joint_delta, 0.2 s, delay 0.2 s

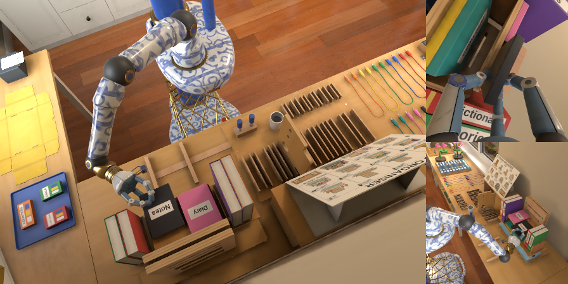R joints 56 69 4 64 -90 -85 46, 620 -342 232, 85 53 1, -2 1 100, 9, tips 0 -20 146, 5 7 142, -6 6 142. Torso joints 519. Base. Camera 929 -170 1129, -42 9 -90, 39 92 -9

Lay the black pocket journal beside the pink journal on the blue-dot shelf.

R499507501494502502499501t500499500i501500500m499500500 B500500500
